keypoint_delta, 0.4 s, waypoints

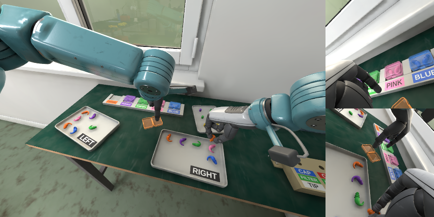R 155 299 197, 0 100 0, -63 0 78, 0, tips 16 37 124, 16 57 125, 7 44 66. L -30 293 311, 0 100 1, 28 1 -96, 40, tips 15 -9 125, 15 -84 125, 7 -43 74. Base. Camera 356, 0 67 74, 100 0 0

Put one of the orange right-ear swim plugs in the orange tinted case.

Rt501505498i501496499m500500500 L502542497502500501501499501t500500499i500500500m500500500
